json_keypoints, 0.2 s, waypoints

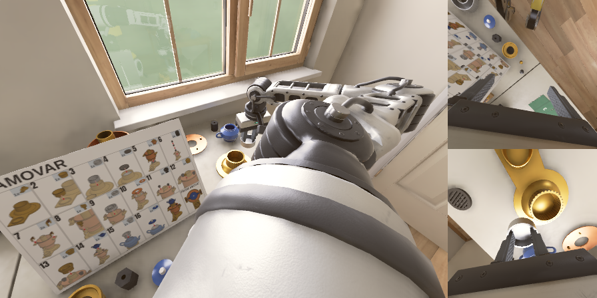R 193 -565 111, 10 -11 -99, 71 71 -1, 32. L 390 103 321, 0 0 -100, 0 100 0, 110. Base. Head -66 43. Camera 74 -75 526, 30 -66 -69, -91 -41 0
{"right": {"points": [180.7, -552.1, 230.0, 174.4, -583.7, 111.5, 211.5, -546.6, 111.2]}, "left": {"points": [389.9, 102.8, 440.5, 389.8, 167.8, 320.5, 389.9, 37.8, 320.5]}, "base": [0.0, 0.0, 0.000], "head": [-1.143, 0.758]}

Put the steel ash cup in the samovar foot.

{"right": {"points": [194.9, -515.7, 230.0, 189.8, -551.2, 111.3, 228.9, -502.9, 111.5]}, "left": {"points": [390.2, 102.0, 440.3, 390.2, 167.0, 320.2, 390.3, 37.0, 320.3]}}
